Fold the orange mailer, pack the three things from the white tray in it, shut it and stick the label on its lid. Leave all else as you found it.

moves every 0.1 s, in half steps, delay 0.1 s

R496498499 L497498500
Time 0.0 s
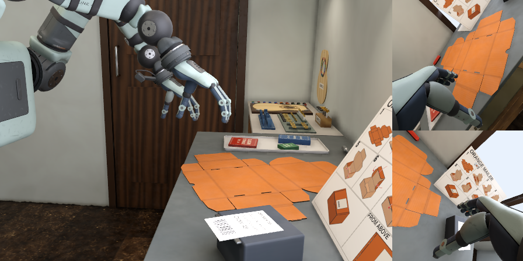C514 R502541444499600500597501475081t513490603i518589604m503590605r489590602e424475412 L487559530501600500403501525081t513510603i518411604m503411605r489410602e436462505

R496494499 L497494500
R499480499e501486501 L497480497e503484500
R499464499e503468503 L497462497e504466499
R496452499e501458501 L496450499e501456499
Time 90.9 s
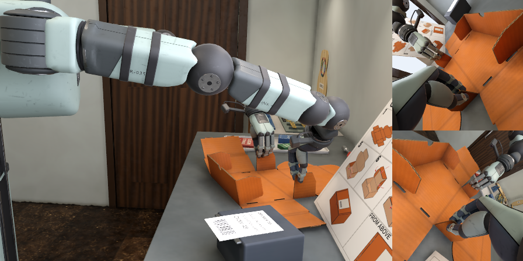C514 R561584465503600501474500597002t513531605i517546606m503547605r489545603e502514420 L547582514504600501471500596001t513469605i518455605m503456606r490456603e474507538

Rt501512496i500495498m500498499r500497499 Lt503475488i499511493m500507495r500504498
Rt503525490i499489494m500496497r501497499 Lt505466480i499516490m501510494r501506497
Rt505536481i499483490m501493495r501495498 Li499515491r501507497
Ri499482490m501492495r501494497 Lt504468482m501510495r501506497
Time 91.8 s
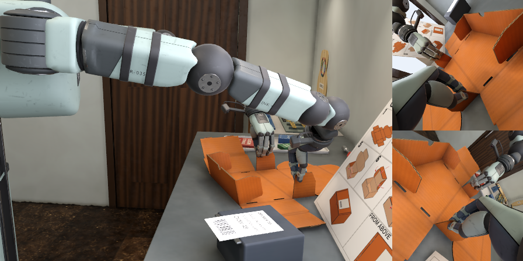C514 R561584465503600501474500597000t513534604i517543605m505544605r489544603e502514421 L547582514504600501472500596000t513467604i518457604m507457605r489458603e474507538

Lm497511494r502508496
hold
R492496500 L494496500
R490496498
hold
R493496498r501492496 L494498500
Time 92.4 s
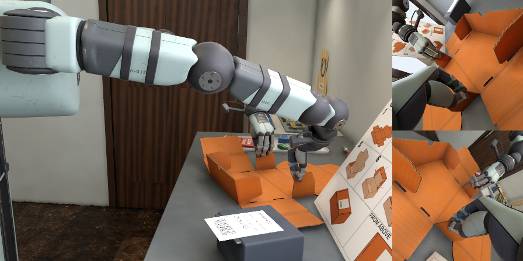C514 R560584465503600501474500597000t513534604i517544605m505544605r489544603e503513420 L547582514504600501472500596000t514467604i519458604m507457605r489458603e474507538

hold
R491496503 L494498503
R483498519500502500500 L486498520500502500500
R471498536500504500500 L478498538
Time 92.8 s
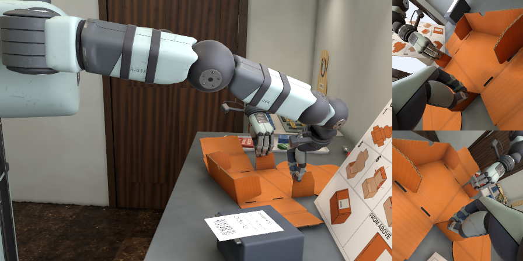C514 R560584465503600501474500597000t513534604i517543605m505544605r489544602e503512420 L547582514504600501472500596000t514467604i519458604m507458605r489458603e474506538

R462496545499506499500 L474496548500504500500
R465496542499506499500 L474496545500504500500
R478498524 L483498528
R490498507 Lt505468481i498514492m498511493r502509495
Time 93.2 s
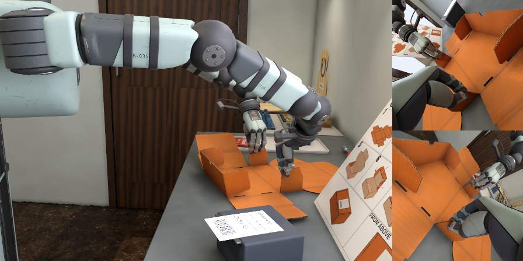C514 R554584473503600500477501597000t513534604i517543605m505544604r489544602e503503422 L542582523504600501475500597000t514467604i519458604m507458605r489458603e471504544

hold
hold
Lm501508496
hold
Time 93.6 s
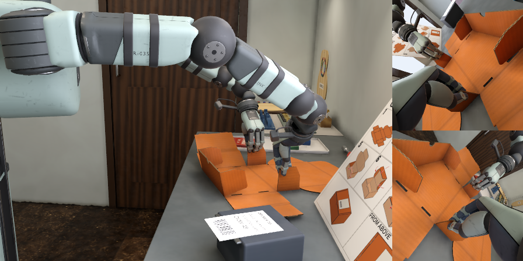C514 R553584474503600500477500597000t513534604i517543605m505544604r489544602e503502423 L542582524503600501475500597000t513467604i516458604m503458605r489458602e471504545

R497498500
Lm500510494
hold
hold
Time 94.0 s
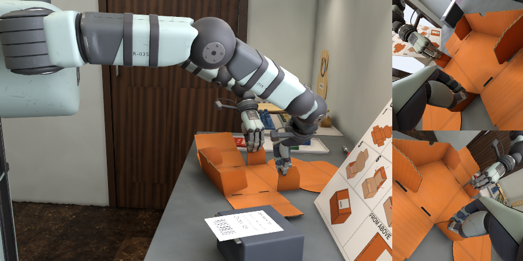C514 R554584475503600500477500597000t513534604i517543605m505544604r489544602e503503423 L542582524504600501475500597000t513467604i516458604m505457605r489458603e471504545

R494506500501498496500 L494504500501500496500
R490512501504496490500r502491496 L494510500503500492500
R484510498506496480500 L489508500506500480500
R479510495508498470500 L482508498508500470500i501513493m500509495
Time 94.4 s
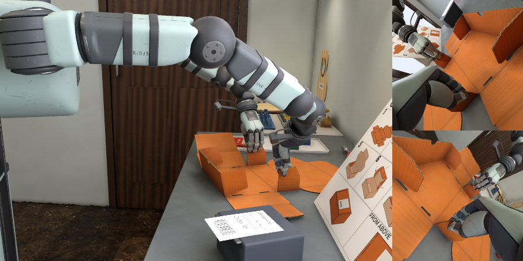C514 R553584475507600502476500597000t513534604i517543605m505544604r489544602e503502422 L542582524507600502476500597000t513467604i516458604m504458605r489458602e471503545

R473512492509500466500 L476510495509498466500e485452522
R470514492508502468500e494458491 L473512495509498466500
R469514491506504472500 L470512495508496470500
R468516492505506479500 L470514492505494479500
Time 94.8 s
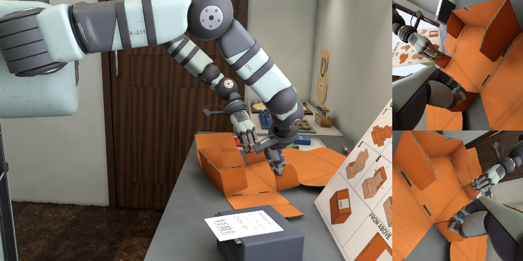C514 R550584474531595508475500597000t512534604i517543605m505544604r489544603e502489421 L538582524531595508476500597000t512467604i515458604m504457605r489458602e468491550

R465522495501512496500 L468518487501488496500m501508496
R460526496497518511500 L465522484498482510500
R463534497495520518500i499483491m499493497r502491495 L465530484495480518500
R466538497497518520500 L468536487494480520500i501513494m499510495r502510495
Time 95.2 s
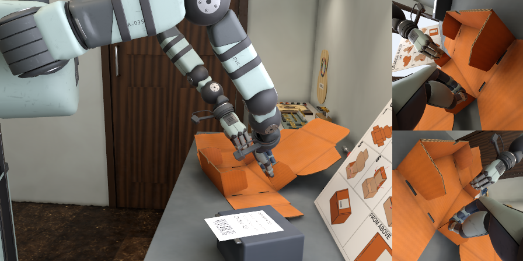C514 R544585474539592507483500598000t511534604i517543605m505544604r489544603e501484421 L533584521538592512469500595000t511467604i515458604m505457605r489457602e466486551

R473544495497516517500 L472538491494484517500
R480548497498514513500t509532481m500494497r500492496 L477536497496490513500
R486548497498514507500 L483530503497496508500i499511495m502505498r503511494
R490546498499512501500 L489520505499502504500
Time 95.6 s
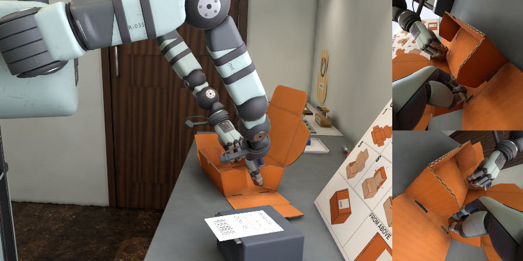C514 R538592474530595502494500600000t511534604i518544605m503544604r490544601e501486422 L528589518527595512460500592000t511467604i519458604m501458605r488457602e467488550

R493538496t508531482m501495498
Rt506533481i498482491m501493497r501497499 L494506506t507467481i494509496m501507497r503509496
Li494509495m501508496
Li494511494
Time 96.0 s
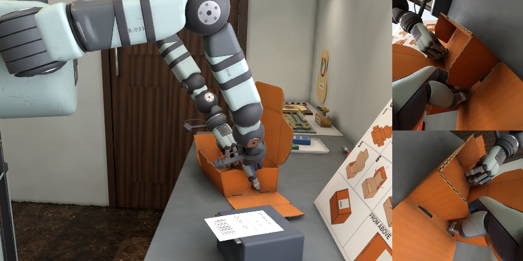C514 R537594475531595502499499600000t511534604i518543605m503544604r489543601e501488423 L527591518528595511462500592000t512468604i522458604m503457605r488458601e467490550

hold
Lt508468481i496513493m500509495r502508496
hold
hold
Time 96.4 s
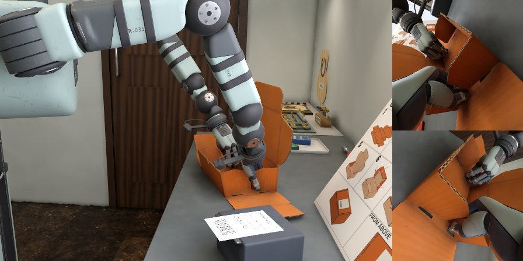C514 R537594475531595502499499600000t511534604i516544605m503544604r490543601e502488423 L527592518527596511461500592000t512467604i520458604m502457605r490457602e467490550

L496504501499490504500m502506497r501507496
L496504499499484504500t506474487i496510495m502505498r501505497
L496504499500488503500t502491497i498503499m501502500r500502499
Lt500501500i501500500m499500500r500501500
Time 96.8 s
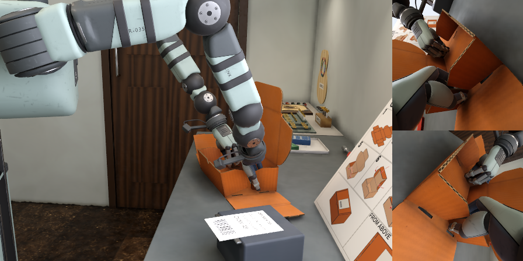C514 R537594475531595502499499600000t511534604i516543605m503544604r490543601e502488423 L527592518526596512456501590000t512467604i520458604m502456605r490456601e467490550

Li501499500r500501500
Lt501500500m500500499r501500500
Lt501500499i500498499m500499499
Lt501501499i501497500m499497499r500497500
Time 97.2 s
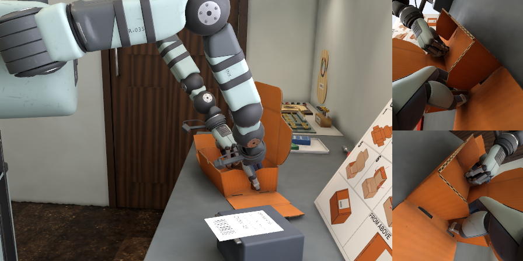C514 R537594475531595502499499600000t511534604i516543605m503544604r490543601e502488423 L526592518525596513455500589002t511470604i521457604m501456605r490455602e467490550

Lt502505500i501492501m499491500r500492500
Lt502509500i499490501m500490500r500492500
L501502499i499489501r500495500
Lt501508501i497490501m502496501r500496500
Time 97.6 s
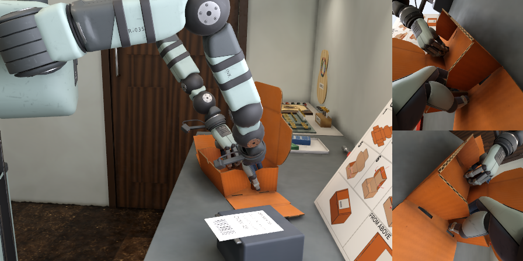C514 R537594475531595502499499600000t511534604i516543605m503544604r490543601e502488423 L526592518525596513455500589013t512474604i521449605m501447605r490447602e467490550

Li497493501
L501498501501502501500t501508501i497492500m501497500r499496500
L500474508499510501500t501509501i497494500
L500444517497516500500i499499500r500497500
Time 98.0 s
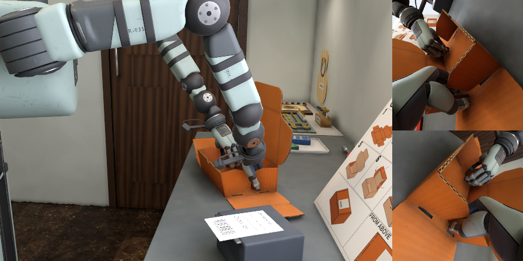C514 R537594475531595502499498600000t511534604i516543605m503544604r490543601e502488423 L526591518525596512456500590026t513480604i517440605m503444605r490444602e467489550

L500420523496512501500t500501500i501501500m501497500r500497500
L501408527493504504500t500497500
L498408535489500505500i501501500
L491416545487498507500t499497500i500501500m500502500r500502500
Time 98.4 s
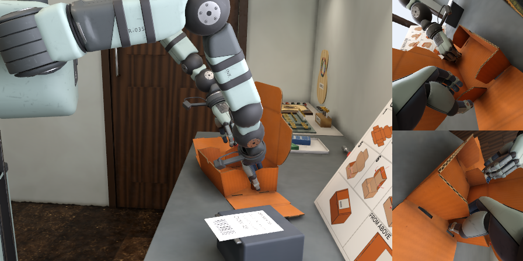C514 R537594475531595502499499600000t511534604i516543605m503544604r490543601e502488423 L525573523524597506462504593030t513483605i517440605m504441605r490441602e462478554

L474442559484496507500t499495500i500504500m500505500r500505500
L458474571483496508500t499494500i500505500e444500563
L448500581483496508500m500505500r500505500
L446512577484498507500t500495500i500505500m500504500r500504500
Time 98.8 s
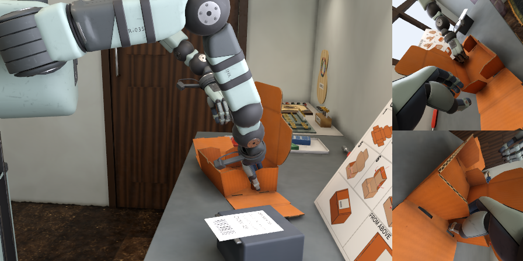C514 R537594475531595502499499600000t511534604i516543605m503544604r490543601e502488423 L517562537519598495459513591020t512477605i517444605m504445605r490445602e450473565

L467512543490498504500t500499500i500501500m499500500
L491504511t501491497i500505499m500502499
R496530490 Lt500499500i500501500m500501500
Lt500495499i500502500m500501500
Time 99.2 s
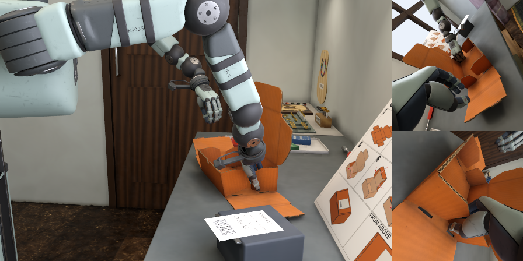C514 R537594475531595502499499600000t511534604i516543605m503544604r490543601e502488423 L511564545517598489458517589012t513472604i517448605m503447605r490448602e443476572

Lt501488496i500507498m500503499
Lt503476490i499514495m500507497
L504502499t500502500i500499500m500500501
L507504499t499511504i500495502
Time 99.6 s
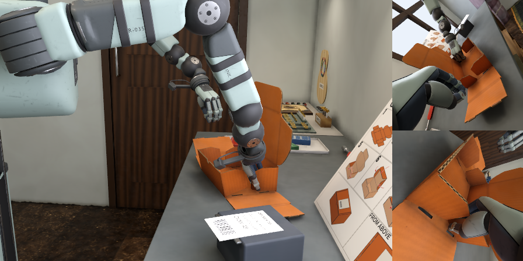C514 R537594475531595502499499600000t511534604i516543605m503544604r490543601e502488423 L511564545517598489458517589000t513460600i517453603m503452603r490448602e443476572

L507504499m500496502
hold
hold
L494518525480498494500t500499500i500501500m500501500
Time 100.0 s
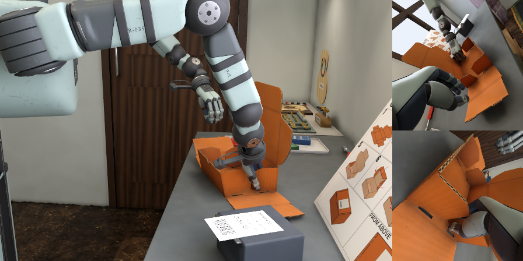C514 R537594475531595502499499600000t511534604i516543605m503544604r490543601e502488423 L512565545517598489458517589011t512472605i517449605m503449605r490448602e444476572

L486536552462496489500t500497500r500502500
L483548563458496488500t501491498i500504499m500502499
L485548556459496487500t500498500i500501500m500501500
L489550535466498488500t500501500i500501500m500501500
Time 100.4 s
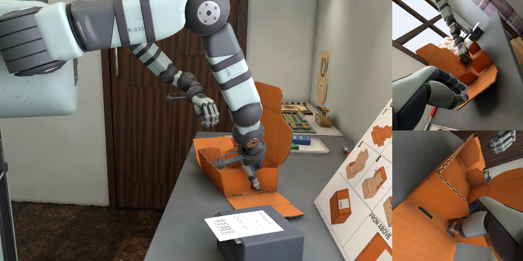C514 R537594475531595501499499600000t511534604i516543605m503544604r490543601e502488423 L509572554524590465459542581005t513468604i517451605m503450605r490450602e439493580

L494552517473500490500
L499552504476500493500
L502556493477500494500
L508558468479500493500
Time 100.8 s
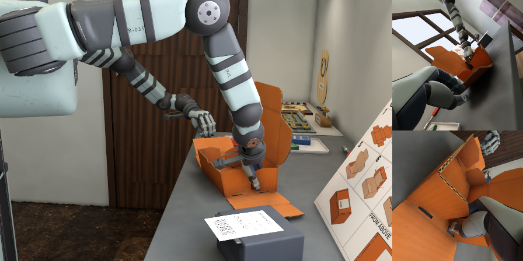C514 R537594475531595502499499600000t511534604i516543605m503544604r490543601e502488423 L508583558530579447463561570007t512470604i517451605m503450605r490450602e435520581

L515546441486500494500t500503500i500497500m500498500r500498500
L521518424497500497500
L523490420510502499500t500503500m500497500r500497500
L520474425523504500500t500506500i500495500m500495500r500495500e535398519
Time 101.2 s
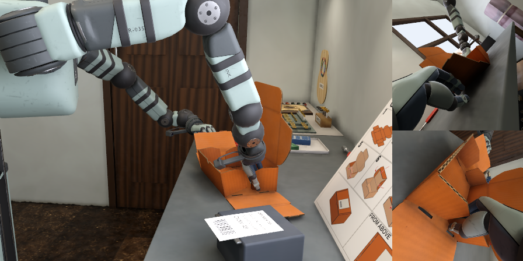C514 R537594475531595502499499600000t511534604i516543605m503544604r490543601e502488423 L512589545533575442465567566011t512472604i517449605m503449605r490449602e438533574

L518466432530508502500t500503500i500498500m500497500r500497500
L515462438530512505500t500505500i500495500m500493500r500495500
L514468451524512505500t500507500i500493500m500490500r500493500
L509484475511508503500t500509500i500491500m500486500r500491500
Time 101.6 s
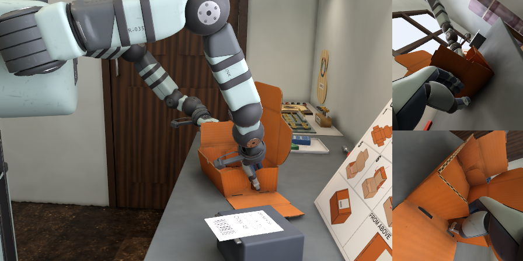C514 R537594475531595502499499600000t511534604i516543605m503544604r490543601e502488423 L515582530528586457470550581022t512478604i517443605m503443605r489443602e448507575

Lm500487500
Lm500490500
hold
Lm500497500
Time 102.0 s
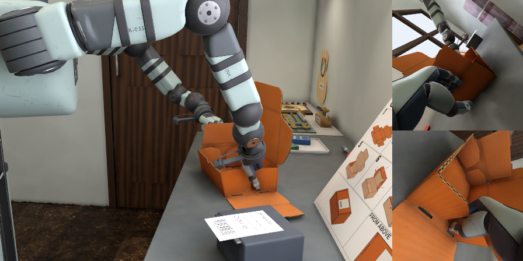C514 R537594475531595501499499600000t511534604i516543605m503544604r490543601e502488423 L516581530527587458471549582038t512485604i517437605m503432605r489436602e448506575

Lm500499500
L503498497t500502500i500498500m501499500r500498500
L506476489501504501500
L510450476501510501500m500500501
L515446461503508500500
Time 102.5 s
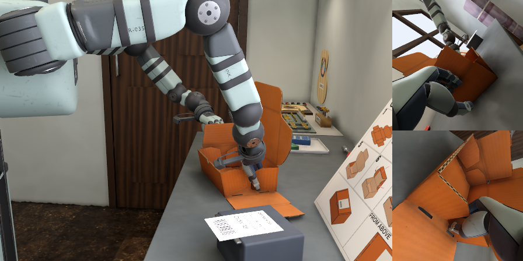C514 R537594475531595501499499600000t511534604i516543605m503544604r490543601e502488423 L516579529526587458471549582040t512486604i517435605m504431605r489435602e449505574

L515460452t501501500i500499500r500499500
L511484456506498503500
L506506463506494506500t500501500i500497500r500499500
L500514475504492504500t500504500i501493500m500497500r500497500
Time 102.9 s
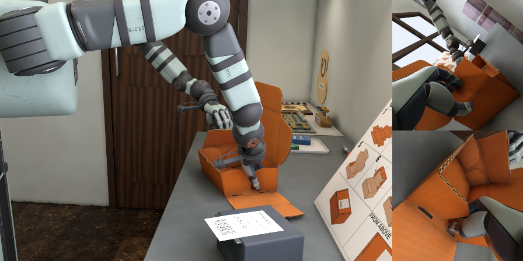C514 R537594475531595502499499600000t511534604i516543605m503544604r490543601e502488423 L518570520524588459473547584040t513487604i517437605m503432605r489434602e452497572

L497510489501492504500t500501500i501494501m500500499r500499500
L496506496500492503500t500504500i501490501m500498500r500496500
L496506499500490503500t500501500i501493501m500501500r500499500
L494506500499490504500t500504500i501490500m500497500r500496500
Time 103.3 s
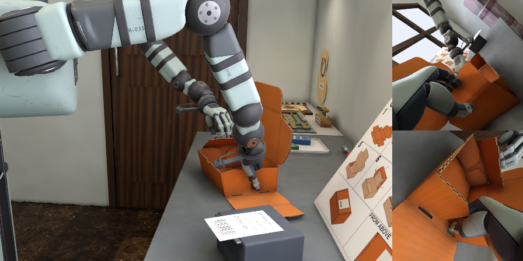C514 R537594475531595502499499600000t511534604i516543605m503544604r490543601e502488423 L518572517524589462467545583045t513489604i518432605m503431605r489432602e452495571

L493506501499490504500t500501500i500494499m500499500r500499500
L492506500499490504500t500504500i500492499m500496500r500496500
L493504498499488504500t500502500i500496499m500498500r500498500
L493504498499488504500t500505500i501494499m500495500r500495500
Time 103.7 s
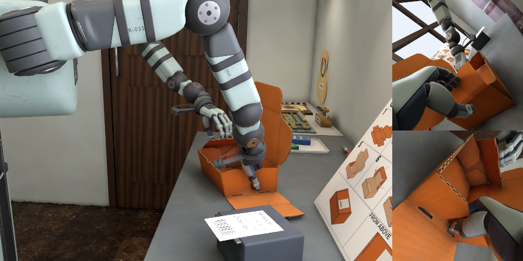C514 R537594475531595502499499600000t511534604i516543605m503544604r490543601e502488423 L516573518525589462459545579053t512492604i517424605m503429605r489429602e450495573

L494502500500488503500t500502500i501498500m500499500r500499500
L493502498500486503500t500505500i501496500m500496500r500496500
L490504496499484504500t500507500i501494500m500494500r500494500
L482504493497474506500t500508500i500492499m500492500r500492500
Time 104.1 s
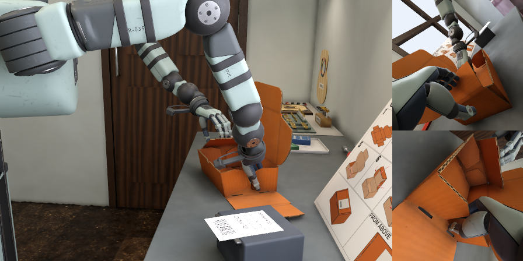C514 R537594475531595502499499600000t511534604i516543605m503544604r490543601e502488423 L514573518527589464450545574060t512496604i518420605m503425605r489425602e447494575

L476504487496458504500i500493499
L475504483496450501500e474512519
L478504480494450500500i501499500e480524517
L483504480494450497500i501502501e494538506
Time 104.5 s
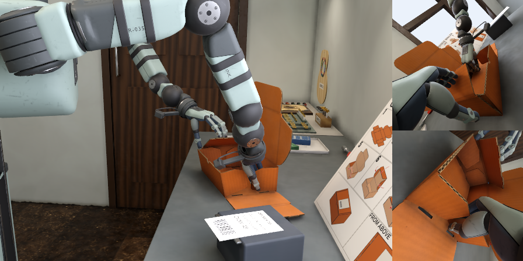C514 R537594475531595502499499600000t511534604i516543605m503544604r490543601e502488423 L509574516534589469430546555076t512503604i517412604m503418605r489418602e442495578

L488504479496450496500i501504502e507546499
L492504477497450494500i501505502
L498506477497450491500i501506502
L509508480499452490500i501506501
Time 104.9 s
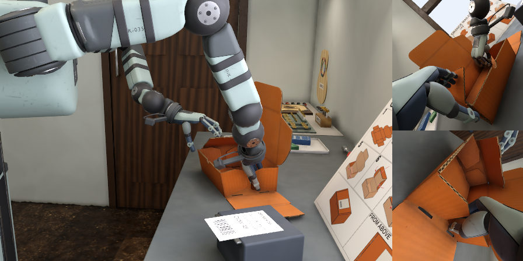C514 R537594475531595502499499600000t511534604i516543605m503544604r490543601e502488423 L506574512547586481417551524076t512504604i518413605m503418605r489417602e443505578

L519512485499456490500i501505501e539616440
L527512493500470494500i500504500e518584458
L531512503501486499500e502534484
L524506505501496499500
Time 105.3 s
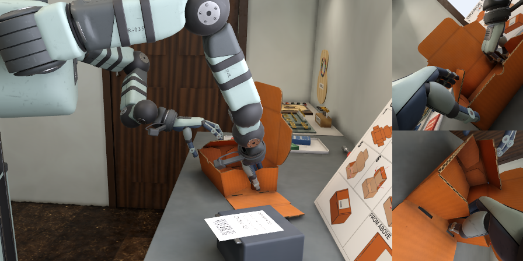C514 R537594475531595502499499600000t511534604i516543605m503544604r490543601e502488423 L510576510556583496417556496073t512504604i518419606m503418605r489417602e450526569

L513502502
hold
L504502499
Li500499500
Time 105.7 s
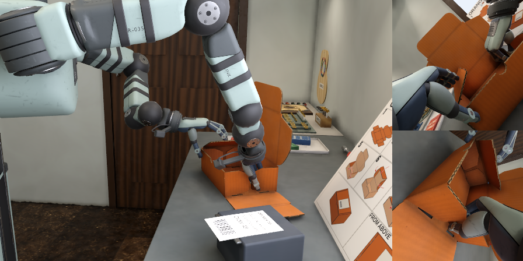C514 R537594475531595502499499600000t511534604i516543605m503544604r490543601e502488423 L512576510556583496417556496073t513504604i518419605m503418605r489417602e450525569

L506504492503502506500
L512508486505506514500e510456507
L513508485507506519500i500499500e508446511
L512508486508506520500e494464517
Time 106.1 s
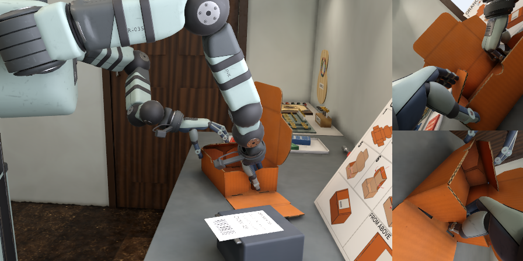C514 R537594475531595502499499600000t511534604i516543605m503544604r490543601e502488423 L513577509552585497415552498074t512505604i517418605m503418605r489417602e451521569

L512512483508508523500t501498501e487490515
L510518485508508523500e490508507
L507522487507508524500e497520497
L507522493507506527500
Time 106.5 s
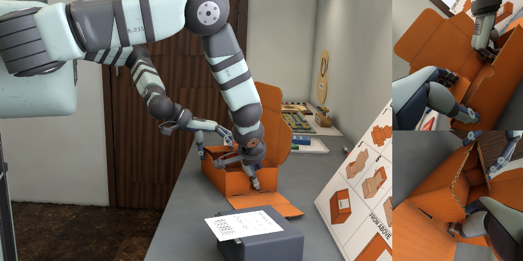C514 R537594475531595502499499600000t511534604i516543605m503544604r490543601e502488423 L515579506539592499408539505075t513505605i517417605m503417605r489417602e450518572

L506518500507504530500t500498500e522504479
L506518509508502531500i500501500r500502500e533484471
L503520517514500531500t500494501i500504501m500503500r500505500e537480467
L500522523522498532500t499489501i500507501m500504500e540488458
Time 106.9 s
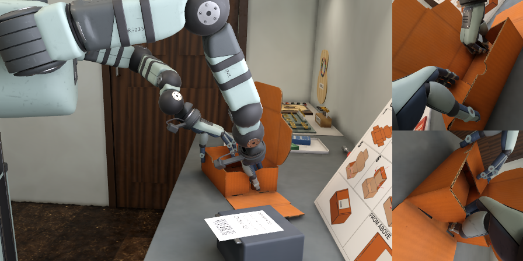C514 R537594475531595502499499600000t511534604i516543605m503544604r490543601e502488423 L516583505520598503402519509073t514503605i517418605m503417605r490417602e454518568

L500526523528498532500t499492501i500504501m500502500r500505500
L500526523525500529500t498496500m500501500r499507501
L500518517514500517500t497499500i500498499
Lt497501500m500499500
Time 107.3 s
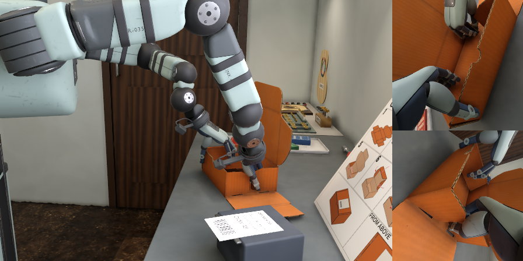C514 R537594475531595502499498600000t511534604i516544605m503544604r490543601e502489423 L515587510497598520401495509066t515500605i517423606m503420605r490419602e463516557

Lt498501500i500498499
Lt498501500i500498500
L493506507501506501500t498501500m500499500r499504500
L470504507503522503500i500499500
